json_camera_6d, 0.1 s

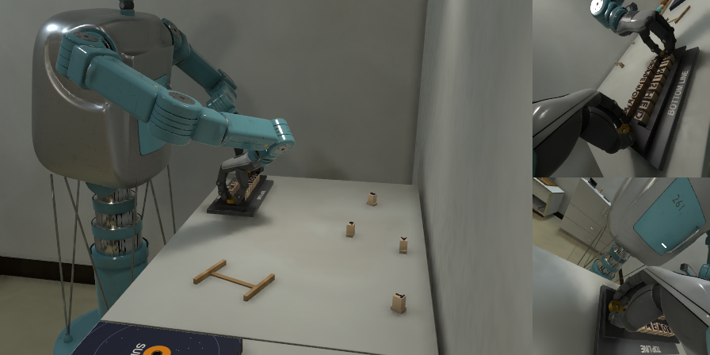R -88 50 1466, -12 91 41, -79 -34 52, 20, tips 14 30 124, 23 65 125, 6 65 125. L -45 -19 1673, 13 97 22, -73 -6 68, 18, tips 18 -30 124, 23 -61 124, 6 -64 125. Base. Camera 564, 0 -95 -32
{"right": {"position": [-0.088, 0.050, 1.466], "rotation": [-0.603, 0.258, -0.755, -0.788, -0.335, 0.516], "gripper": 0.020, "thumb": [0.014, 0.030, 0.124], "index": [0.023, 0.065, 0.125], "middle": [0.006, 0.065, 0.125]}, "left": {"position": [-0.045, -0.019, 1.673], "rotation": [-0.672, 0.250, -0.697, -0.729, -0.063, 0.681], "gripper": 0.018, "thumb": [0.018, -0.030, 0.124], "index": [0.023, -0.061, 0.124], "middle": [0.006, -0.064, 0.125]}, "base": [0.000, 0.000, 0.000]}

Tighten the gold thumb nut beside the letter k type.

{"right": {"position": [-0.089, 0.050, 1.464], "rotation": [-0.867, 0.162, -0.471, -0.492, -0.431, 0.757], "gripper": 0.005, "thumb": [0.018, 0.049, 0.118], "index": [0.022, 0.057, 0.123], "middle": [0.006, 0.056, 0.121]}, "left": {"position": [-0.043, -0.020, 1.674], "rotation": [-0.904, 0.145, -0.401, -0.419, -0.130, 0.898], "gripper": 0.002, "thumb": [0.016, -0.052, 0.116], "index": [0.022, -0.055, 0.122], "middle": [0.005, -0.052, 0.120]}, "base": [0.000, 0.000, 0.000]}
